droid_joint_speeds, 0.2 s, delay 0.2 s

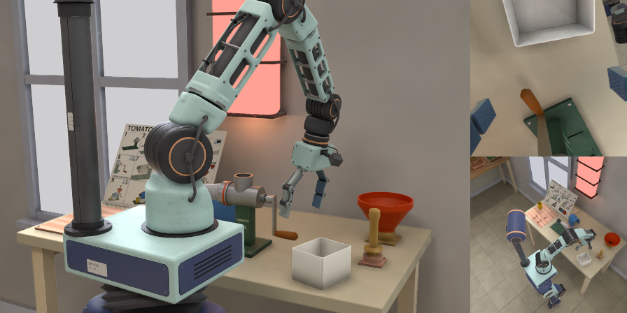R joints 32 32 25 110 -4 45 -89, 470 -40 140, -4 19 -98, -99 12 7, 137. Torso joints 399. Base. Camera -815 -682 573, 82 54 -20, 55 -84 -1

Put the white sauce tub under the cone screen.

[-0.71, -0.05, -0.46, 0.12, -0.66, 0.00, 0.91, 0.01, 0.000, 0.000, 0.000, 0.00]
